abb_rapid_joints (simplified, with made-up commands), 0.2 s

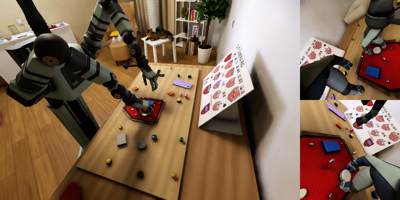R joints 130 -4 35 113 23 18 -4, 484 -4 32, 1 0 -100, 93 36 1, 36, tips 12 15 105, 20 63 106, 5 64 106, -8 34 54. L joints 149 19 20 122 9 2 -31, 483 120 124, 0 0 -100, -87 50 0, 56, tips 13 -5 105, 20 -73 105, 5 -74 106, -8 -34 55. Torso joints 653. Base. Camera 743 -467 590, -32 68 -66, 94 32 -11
T_ROB_R: MoveAbsJ [130.0,-3.6,34.7,113.2,23.4,18.1,-3.5], v10, fine, tool0;
T_ROB_R: g_MoveTo 35.7;
T_ROB_R: Set_thumb [12.2,15.2,104.9];
T_ROB_R: Set_index [20.1,63.2,105.9];
T_ROB_R: Set_middle [5.4,63.9,105.9];
T_ROB_R: Set_ring [-8.2,33.9,53.9];
T_ROB_L: MoveAbsJ [149.5,18.5,20.3,122.4,9.1,2.2,-31.0], v10, fine, tool0;
T_ROB_L: g_MoveTo 56.2;
T_ROB_L: Set_thumb [12.9,-4.7,104.5];
T_ROB_L: Set_index [19.9,-73.4,105.4];
T_ROB_L: Set_middle [5.2,-73.5,105.6];
T_ROB_L: Set_ring [-8.4,-34.3,55.0];
Set_torso [653.3];
Set_base [0.0,0.0,0.0];

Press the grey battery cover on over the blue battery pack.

T_ROB_R: g_MoveTo 39.2;
T_ROB_R: Set_thumb [12.3,12.5,104.9];
T_ROB_R: Set_index [20.1,64.9,104.9];
T_ROB_R: Set_middle [5.4,65.1,104.9];
T_ROB_R: Set_ring [-8.2,33.9,54.9];
T_ROB_L: g_MoveTo 56.1;
T_ROB_L: Set_thumb [12.9,-5.0,104.5];
T_ROB_L: Set_index [19.9,-73.5,105.4];
T_ROB_L: Set_middle [5.2,-73.7,105.7];
T_ROB_L: Set_ring [-8.3,-34.2,55.1];
